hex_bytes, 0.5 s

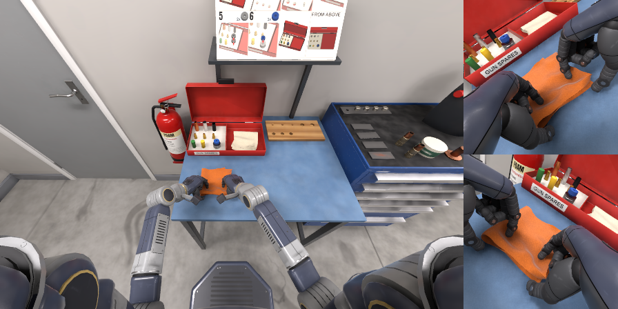R -29 701 341, -30 95 3, -27 -11 96, 23, tips 15 21 124, 15 73 125, 6 43 74, -10 40 66, -21 39 60. L -121 702 336, 29 96 2, -28 11 -95, 23, tips 15 -21 124, 15 -74 126, 6 -44 75, -10 -40 66, -21 -39 60. Base. Head 0 52. Camera 1571, 0 79 62, 100 0 0

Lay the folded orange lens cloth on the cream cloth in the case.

7F27F781F800800800BEC7F17E67FE8008008008008008008008008008008008007FC807810800800800BFF800800800800800800800800800800800800800800800800800800800800
